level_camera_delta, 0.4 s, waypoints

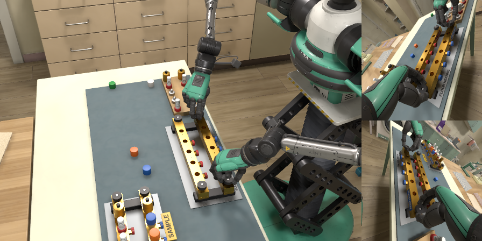R 60 870 1064, 0 100 2, -42 2 -91, 19, tips 14 30 124, 23 65 125, 6 63 124, -9 41 57, -21 41 52. L 130 870 772, 1 100 0, 91 -1 -42, 19, tips 16 -30 124, 24 -63 125, 6 -64 126, -10 -41 57, -22 -42 51. Base. Camera 945, 0 65 76, 100 0 0

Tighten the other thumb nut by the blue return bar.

R500499498499580501485t504515496i499494498m500495498r499502499l500500500 L499500500501578501485t499484495i499507498m500508497r500498499l501501500 B500500500
